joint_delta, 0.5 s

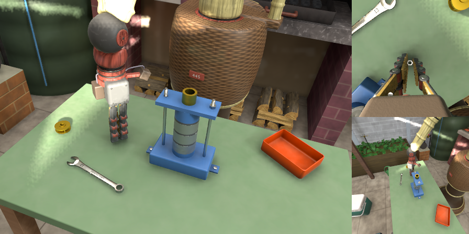R joints 6 31 34 83 1 32 29, 620 -56 25, 0 0 -100, -58 -81 0, 12. Torso joints 258. Camera 1091 317 547, -72 -31 -62, -44 89 6

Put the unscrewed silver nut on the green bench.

R500508502496500494500497
